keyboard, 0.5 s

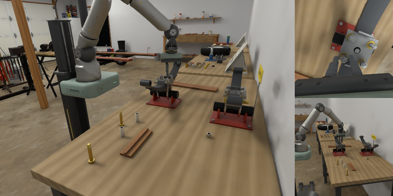R 123 256 987, 0 100 -1, -100 0 2, 28. Base. Camera 1216, -1 37 93, 100 3 0

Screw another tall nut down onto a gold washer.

> q46
